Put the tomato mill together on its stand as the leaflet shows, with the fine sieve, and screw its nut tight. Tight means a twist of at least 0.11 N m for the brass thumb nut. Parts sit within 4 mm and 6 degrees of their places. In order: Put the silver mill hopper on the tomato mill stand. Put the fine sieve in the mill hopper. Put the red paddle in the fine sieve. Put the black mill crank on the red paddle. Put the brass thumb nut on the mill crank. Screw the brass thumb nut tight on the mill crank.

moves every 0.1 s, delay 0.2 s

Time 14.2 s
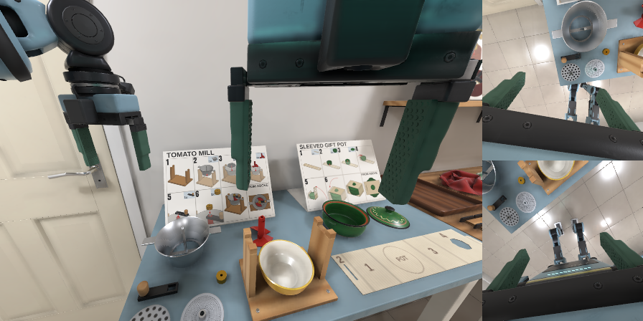C521 R516517282500600500598500481110e580499263 L438529325500600500598500483110e393492266 E510520

hold
Le502497497
Le506491493
Le509488491
Le510487490
Le510489491
R501501501 L499501499500500500460
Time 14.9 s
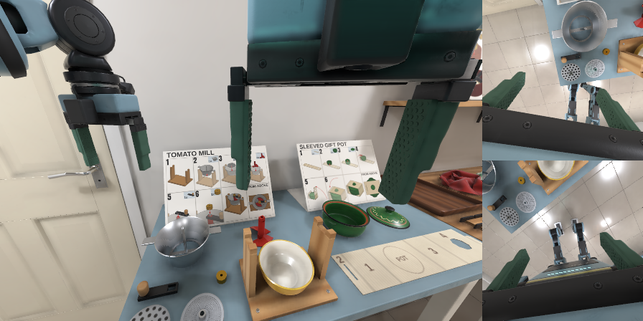C521 R516517282500600500598500481110e580499263 L438529325500600500598500483110e395489264 E510520

R504505503 L496505495500500500460
R509510507 L491511489500500500460
R516516512 L485519481500500500460
R522521515 L479526474500501500460
R527522515 L475531468
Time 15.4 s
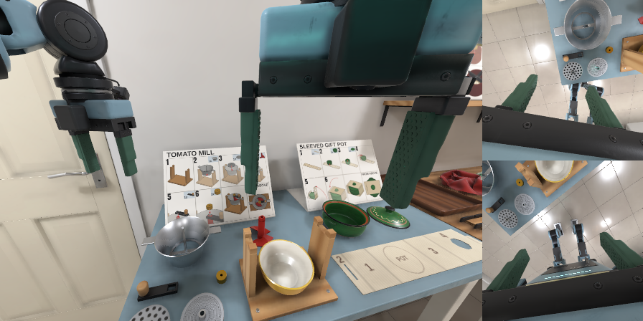C521 R518519284500600500598500481110e582501263 L437531323499600500598501483075e395487260 E510520

R529521513e527513496 L474534466
R531520511e529506489 L473534465
R533518508e529507488 L473534465499501500500
R535516506e529512489 L473534465
R533513505 L475532468499501500500
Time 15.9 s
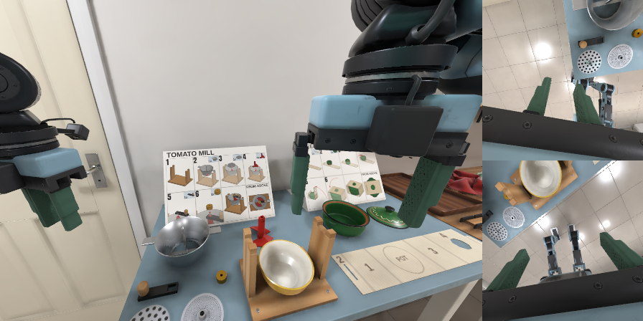C521 R534532291500600500598500481110e595508262 L422550305500600501598500482035e374498247 E510520

R525509503 L481524476e473545487
R519506501 L486517482
R517505500 L487515484500500501500
R517504500 L487515485e487534492
R516505500 L488515486e492520486
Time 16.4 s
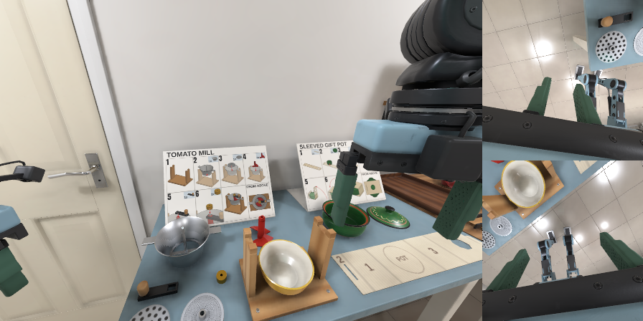C521 R548537293500600500598500481110e607514258 L411563291500600500598500480035e358521238 E510520

R515505501 L488514486499501501500e495507479
R516505501 L489514485e498499475
R516504500e510503491 L489514485e500492470
R517505500e511500488 L490516487500500500500e502490472
R524507501e515500483 L499519498500501500500
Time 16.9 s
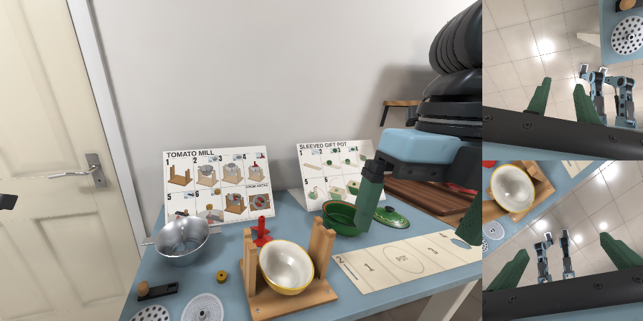C521 R556540293500600500598500481110e613518254 L406571284499600500598501479035e353531229 E510520

R532510502e518506482 L509522510500502500500
R530509502 L514514518
R522507501 L516503521500501500500
R517505500 L516498521
R517505501 L516499520e509564558
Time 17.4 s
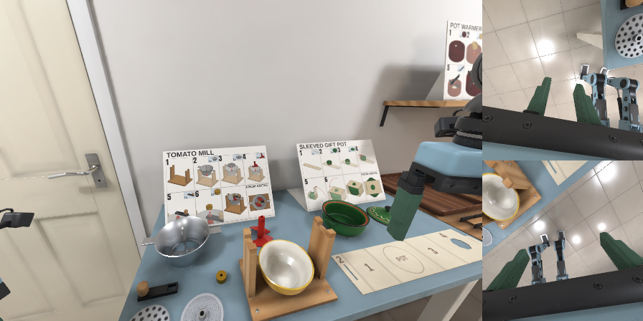C521 R571544293500600499598500481110e621520246 L407580286499600500597501477035e353533230 E510520

R516505501 L516499520e515550551
R514504501 L517498520500501500500e516525540
R513504500 L516497519e514508531
R513504500 L515498518e513501526
R512504500 L518498522500501500500e515499528
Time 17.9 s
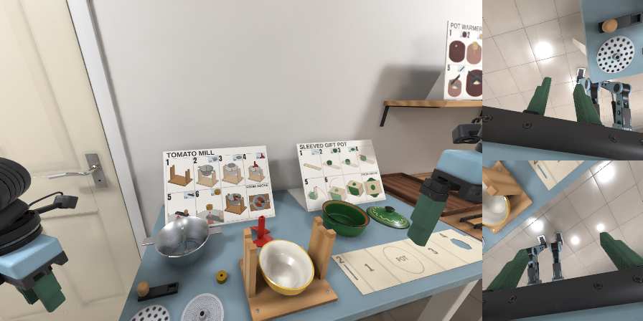C521 R579547294500600499598500482110e625524242 L416579297500600500597500476035e358557257 E510520

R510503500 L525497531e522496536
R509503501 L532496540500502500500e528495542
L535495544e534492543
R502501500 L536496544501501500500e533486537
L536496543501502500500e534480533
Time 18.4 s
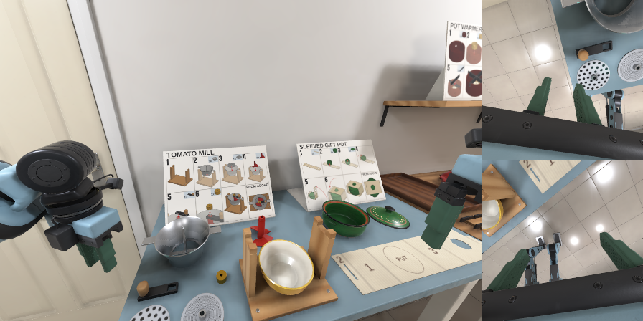C521 R585549294500600499598500481110e628526240 L430577314500600499597500474035e369556275 E510520

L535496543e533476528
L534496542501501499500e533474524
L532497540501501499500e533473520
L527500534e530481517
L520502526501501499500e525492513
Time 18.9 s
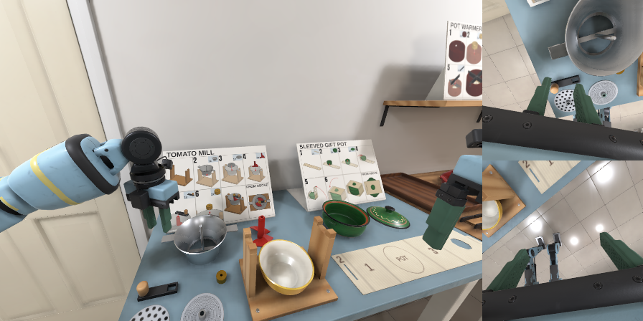C521 R585549293500600499598500481110e628526239 L448574336499600499596501472035e388545293 E510520

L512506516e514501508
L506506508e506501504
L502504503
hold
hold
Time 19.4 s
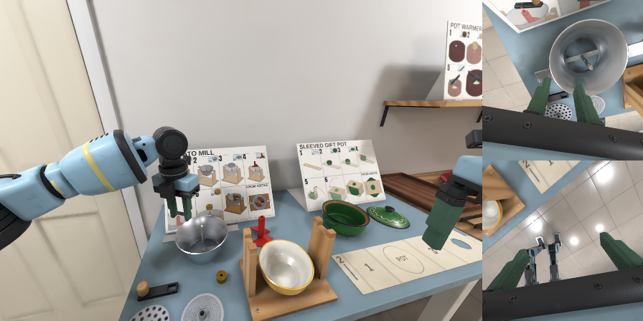C521 R585549294500600499598500481110e628526239 L456576346500600500596500471035e399540299 E510520

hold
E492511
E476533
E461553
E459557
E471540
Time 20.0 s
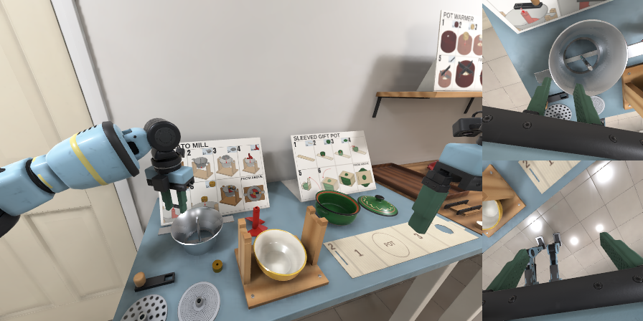C525 R581547298500600499599500487110e627524246 L450575345500600500597500476035e395539294 E507524

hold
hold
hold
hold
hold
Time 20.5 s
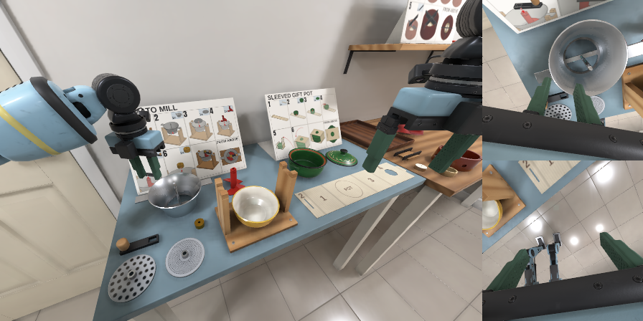C535 R572544309500600499600500499110e624521263 L436571339500600500599500488035e388535282 E500534

hold
L506500502
L514499506
L526499511
L532501514
L523515510
L509530503
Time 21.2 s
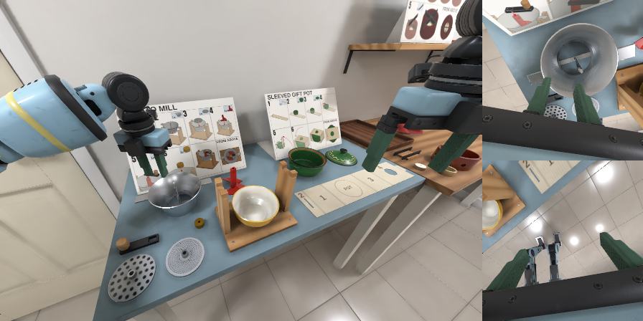C535 R572543309500600499600500499110e624521263 L442571341500600500599500488035e393535285 E500534

L501535500
L499531500e496512499
L500523500
L500514500
L500507499
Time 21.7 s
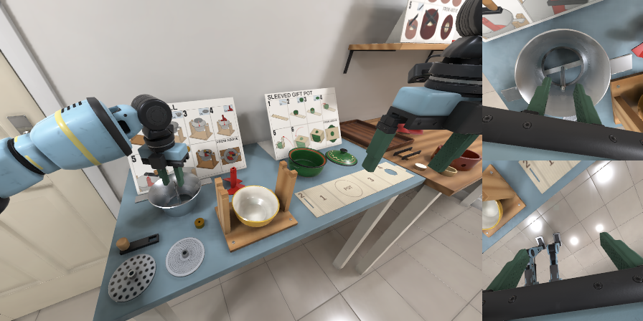C535 R572543309500600499600500499110e624521263 L448584344500600500599500488035e397541288 E500534

hold
hold
hold
L500500500500500500464
hold
hold
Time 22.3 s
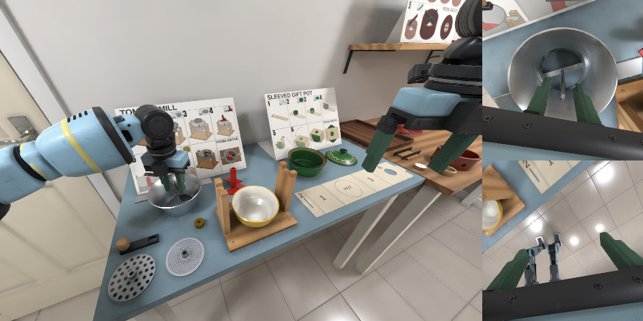C535 R572544309500600499600500499110e624521263 L448588344500600500599500488035e396543288 E500534

hold
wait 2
L500500500500500500500
hold
hold
L500494500
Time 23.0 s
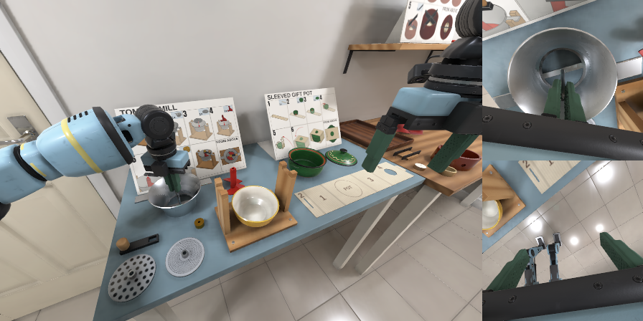C535 R572544309500600499600500499110e624521263 L448588344500600500599500488007e396543288 E500534

L501487500
L505476500
L509465499
L514456498
Re500500500 L517452496e516474504
R500500500 L519451496e518466502
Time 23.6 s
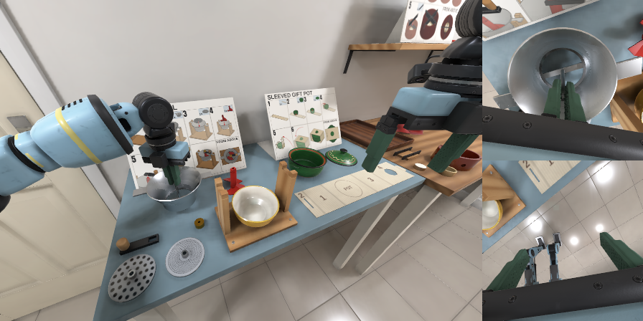C535 R572544309500600499600500499110e624521263 L450579344500600500599500488007e398539288 E500534

L520451496e520463500
L521452496e522460497
L523453496e525465497
L528457495501501500500e529473499
L535464493e533479500
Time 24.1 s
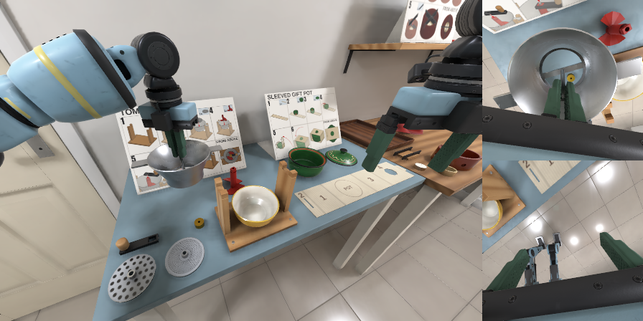C535 R572543309500600499600500499110e624520263 L460553341500600500599500488007e409521289 E500534

L542475491
L547487490
L549500490
L549507490
L547516490e532504503
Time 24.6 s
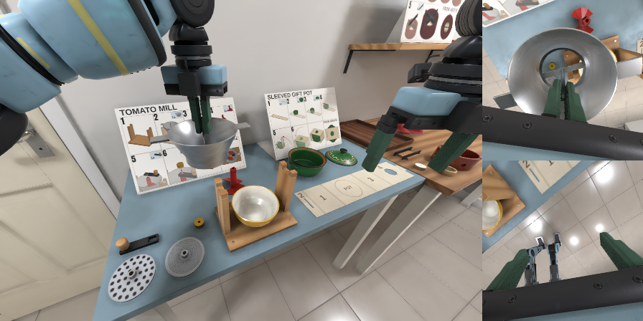C535 R572543309500600499600500499110e624521263 L480537337500600501599500487007e427511289 E500534

L545522490e528507502
L537529492e523511504
L529533494e516515505
L518532496e507515505
L509527497e501513505
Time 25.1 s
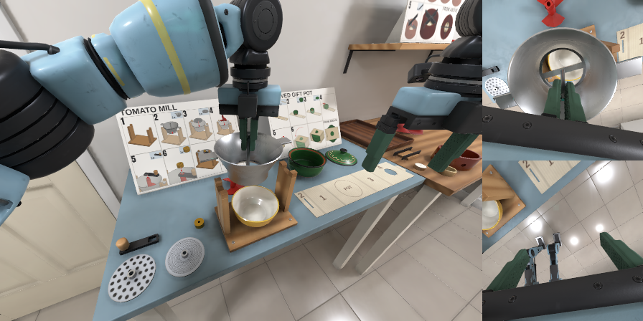C535 R572543309500600499600500499110e624521263 L503545332500600501599501487007e443514291 E500534

L503519499e499509504
L501511500e498506502
L500505500e497502500
hold
hold
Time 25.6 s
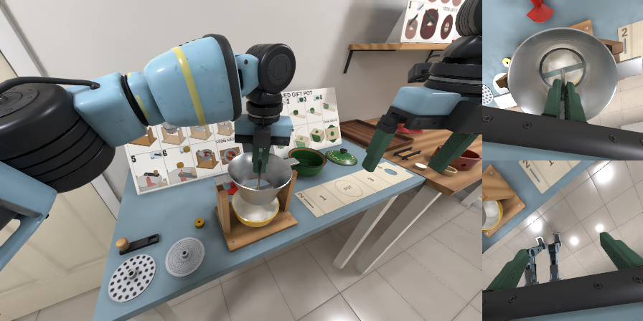C535 R572543309500600499600500499110e624521263 L510560331500600501599500487007e445520293 E500534

hold
hold
L498502500
L496505500499500500500
L496507500
L498508500
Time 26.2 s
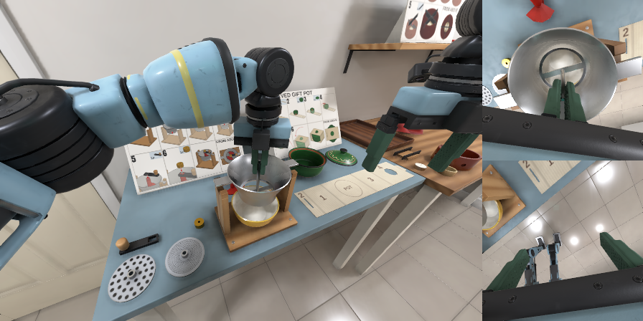C535 R572543309500600499600500499110e624520263 L509561331500600501599500487007e444520293 E500534

L499508500
L500508499
L500507500
L500505500
hold
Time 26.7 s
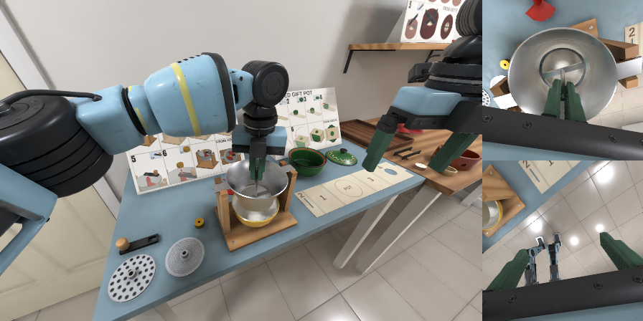C535 R572543309500600499600500499110e624520263 L509565331500600500599500487007e442523294 E500534

hold
hold
L500501500500500500516
hold
hold
hold
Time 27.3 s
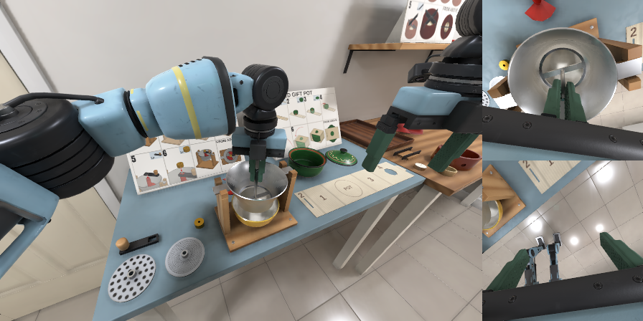C535 R572543309500600499600500499110e624521263 L509567331500600500599500487014e442524294 E500534

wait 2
L500494500
L500486500
L500474500500499500500
L497465498499498500514
L485466492496496500500e492480494
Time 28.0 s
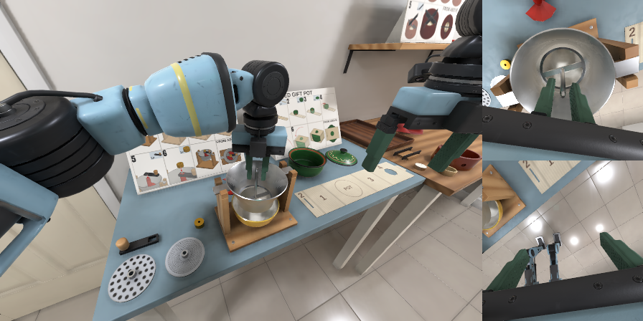C535 R572543309500600499600500499110e624520263 L509565331500600500599500487023e443523294 E500534

L471474485493494501500e476484495
L458486480492493501500
L453496477492493500500e449498496
L451506477492492500500e446499493
L453514477491491500500e448504491
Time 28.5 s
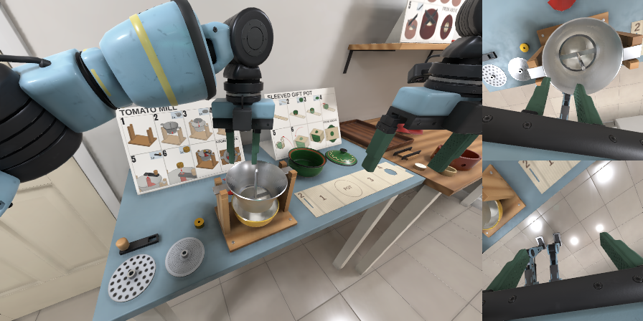C535 R572544309500600499600500499110e624521263 L497550325499600492600500495037e434515292 E500534

L459525478491491499500
L465535481491492499500
L472544485491492499500
L478548488491493499500
L483548490492493499500e478525496
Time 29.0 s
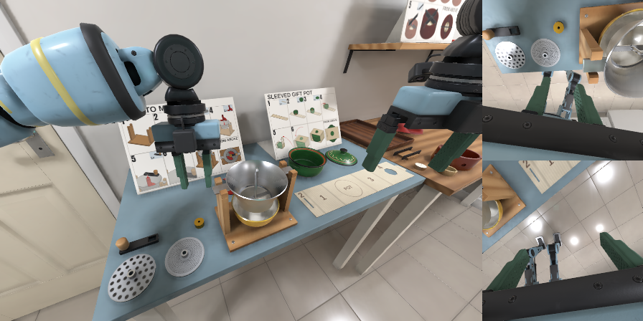C535 R572543309500600499600500499110e624520263 L474559314503597478599499511037e407520288 E500534

L486545491494494499500
L488538492495495499500
L491531493496496500500
L495520495498498500500
L499512496499499500500
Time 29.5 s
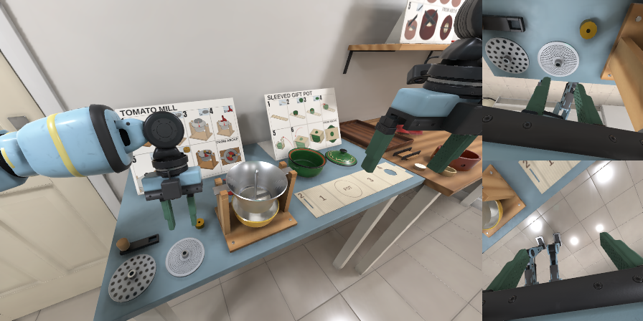C535 R572544309500600499600500499110e624521263 L465585309508594466597500523037e395535286 E500534

L500505498
L500502499
hold
L500500500
L500500500
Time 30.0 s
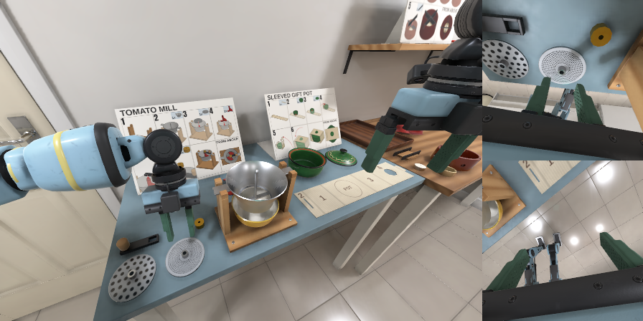C535 R572544309500600499600500499110e624521263 L464591307509593464597500525037e394538286 E500534

L500503499
L500508497
L500516494
L500521492e497507499
L500522492e497508499
L501519493e496508498
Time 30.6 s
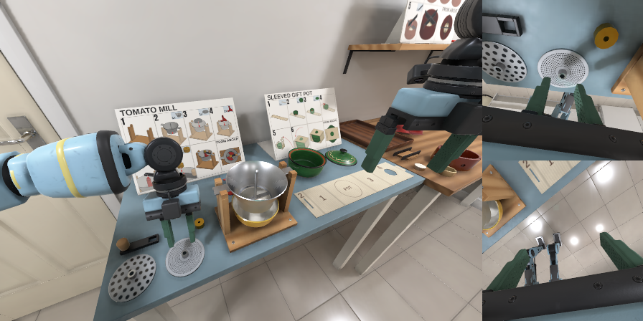C535 R572544309500600499600500499110e624521263 L464595306509593464597500525037e393540285 E500534

L501514495e498506499
L501508496
L501504498
hold
hold
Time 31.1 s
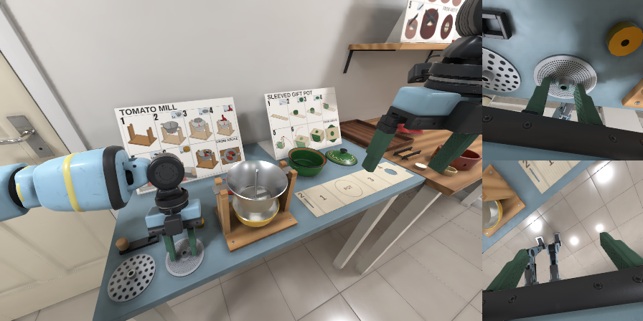C535 R572543309500600499600500499110e624521263 L464603302509593464597501525037e392543285 E500534

L500500500500500499462
hold
L500500500500500500500
hold
hold
hold
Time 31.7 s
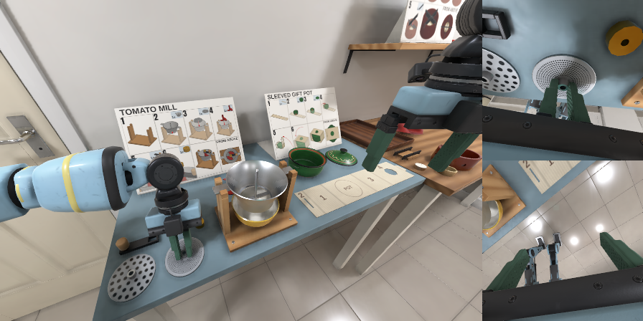C535 R572543309500600499600500499110e624520263 L464603302510593464597500525015e392543285 E500534

L500494500
L501487500
L503474500500499500500
L507463499500498500500
L510454499500497500500e505476501
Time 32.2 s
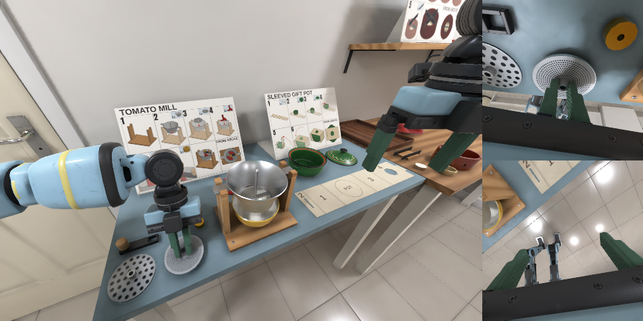C535 R572543309500600499600500499110e624520263 L464599302509593464597500525015e392542285 E500534

L513450499500496500500e508474501
L515448500500495500500e512473502
L516448502499495500500e514473502
L520451507499495500500
L525456513500495500500
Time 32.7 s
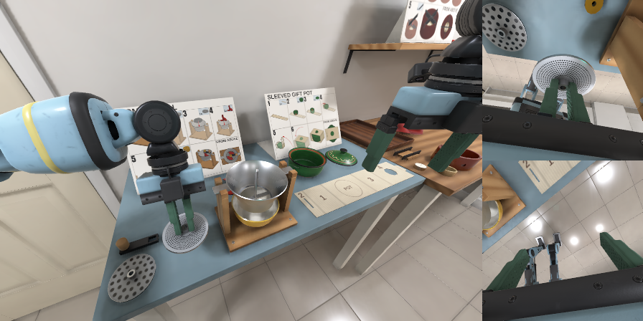C535 R572543309500600499600500499110e624521263 L471573302512593465595500532015e395530285 E500534

L531465522500495500500
L535473530500495500500
L537481535500495500500
L538487536501495500500
L539493535501495500500
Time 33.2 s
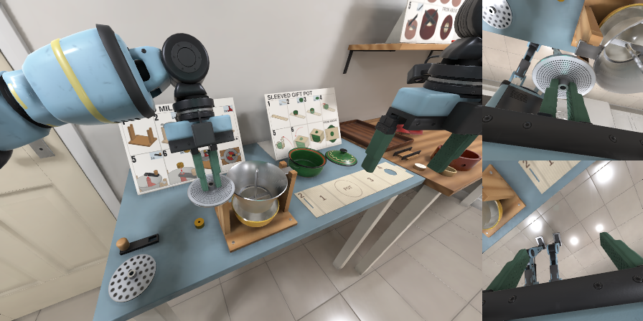C535 R572544309500600499600500499110e624521263 L484555311515593465592500540015e412520290 E500534

L539496532501495500500e557497502
L534502525501496500500
L527506518501497500500
L516509511
L507509506
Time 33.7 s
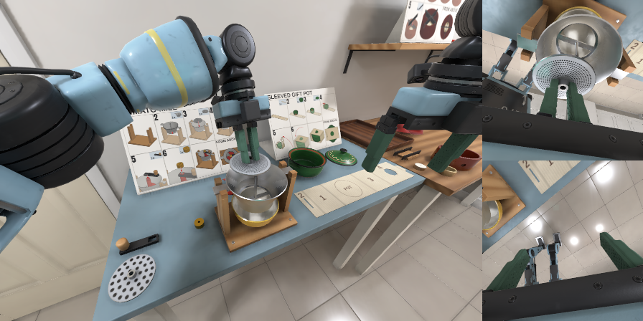C535 R572544309500600499600500499110e624521263 L506551328518593467587500548015e442518293 E500534

L501506503
hold
L500500500
hold
hold
L500502499501500499500
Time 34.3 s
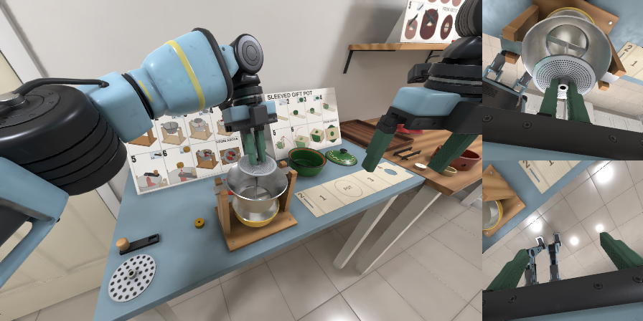C535 R572544309500600499600500499110e624521263 L509554330518593467587500549015e449521293 E500534

L500505499
L500506499
L500505499
L500505500
L500506500
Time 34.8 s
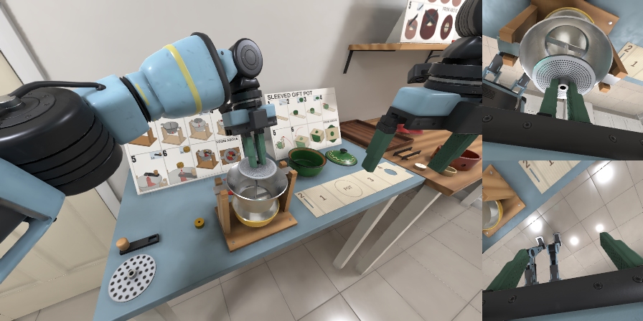C535 R572544309500600499600500499110e624521263 L509556330519593468587499549015e447521293 E500534

L500506500
L500506500
L500506500
L500505500
hold
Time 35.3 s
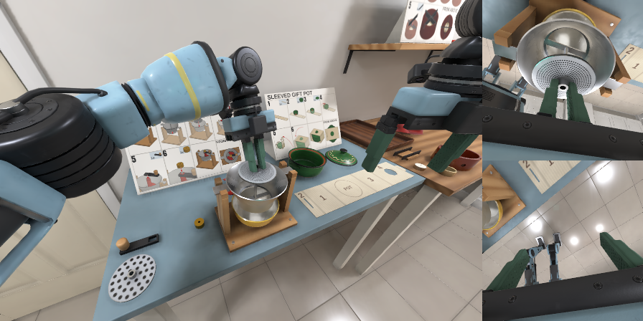C535 R572544309500600499600500499110e624521263 L509559330519593468587499549015e446523294 E500534

hold
L500505500
L500511500
L500518500
L500523500
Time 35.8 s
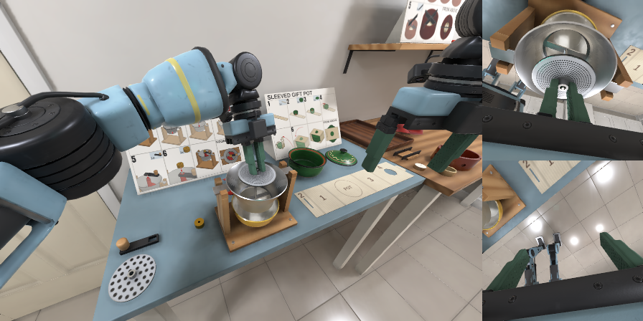C535 R572544309500600499600500499110e624521263 L509561330519593468587499549015e445524294 E500534

L500526500e493511502
L500526500e493509501
L500522500
L499518500
L499514500
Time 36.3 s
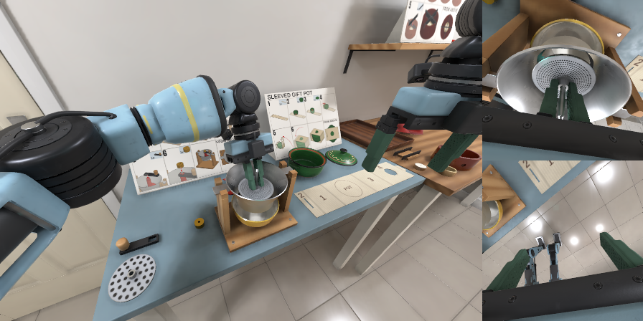C535 R572544309500600499600500499110e624521263 L509574330519593468587499549015e442529296 E500534

L500510500
L500509499
L500507499
L500504500
hold
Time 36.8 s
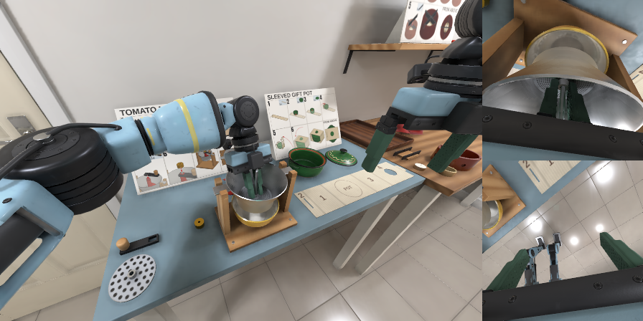C535 R572544309500600499600500499110e624521263 L509581330519593468587499549015e441533296 E500534

hold
L500500500500500500514
L500499500500500500504
hold
hold
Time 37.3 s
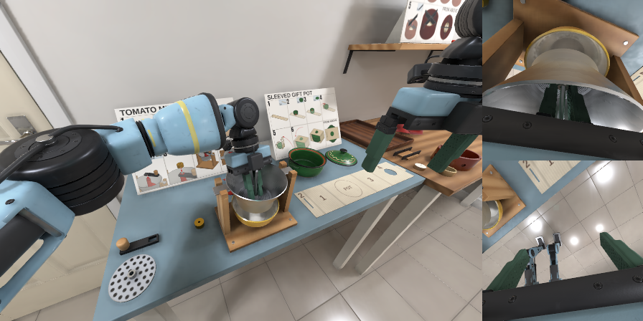C535 R572544309500600499600500499110e624521263 L509581330519593468587499549016e441534297 E500534

hold
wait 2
L500493500500500500512
L500485500
L500473500
L499463501501501500500
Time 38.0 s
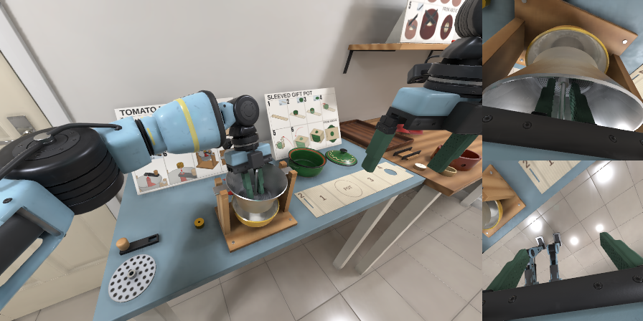C535 R572544309500600499600500499110e624521263 L509579330519593468587499549029e441533296 E500534

L495454505503506501500e512475493
L490454510506513502517e519472491
L485469516510521503500
L480487521514527503500
L477498524515530503500
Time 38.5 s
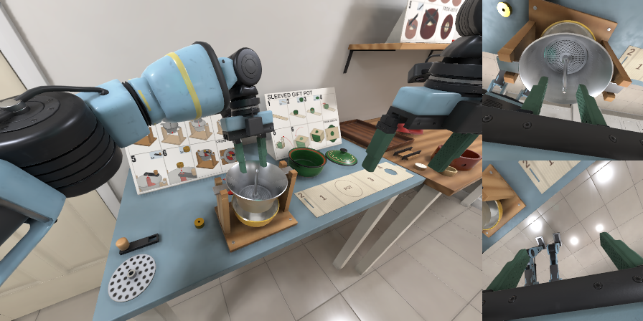C535 R572543309500600499600500499110e624521263 L507559332515594471591498541045e446522293 E500534

L477500525515531502500
L479501525516531500500
L481501524516530497500e472495501
L482504523515530495500e467498501
L484508521514530494500e465505502
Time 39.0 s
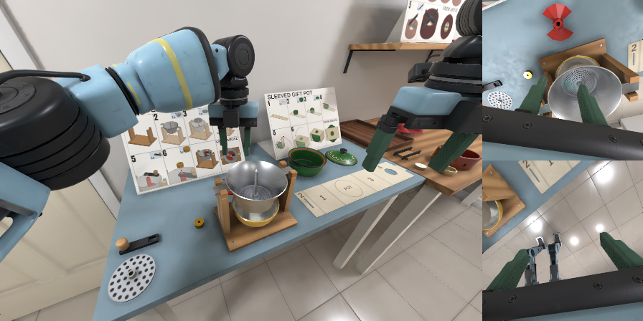C535 R572543309500600499600500499110e624520263 L496556344502600493599497486048e444519293 E500534

L488512518513530492500e463512502
L490515516512530490500e463516501
L491519514511530489500
L492521513511530489500
L494521511510528489500
